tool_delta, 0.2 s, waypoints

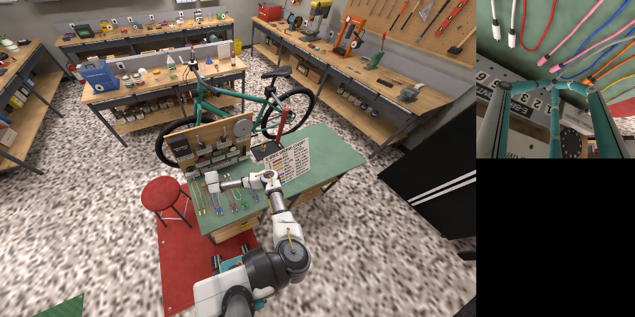R -232 1111 625, -21 86 46, -91 0 -42, 5, tips 0 -18 198, 3 2 200, -4 1 200. Base. Camera 1167, -1 80 59, 100 1 0

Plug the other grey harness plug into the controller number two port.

R480499521500499500517t500516495i476486487m525487487 B500500500
